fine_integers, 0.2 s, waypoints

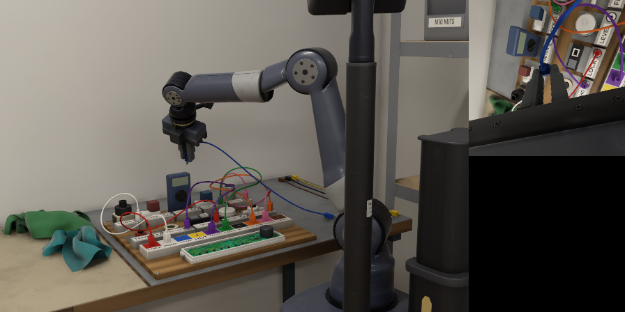R 546 157 224, 41 -30 -86, -87 -42 -27, 13. Base. Camera -724 911 547, 79 -57 -22, -59 -81 -3
54638,15713,22387,24931,-16825,8307,1285,0,0,0

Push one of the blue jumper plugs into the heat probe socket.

52387,20549,21333,25370,-14563,8191,0,2,-2,0
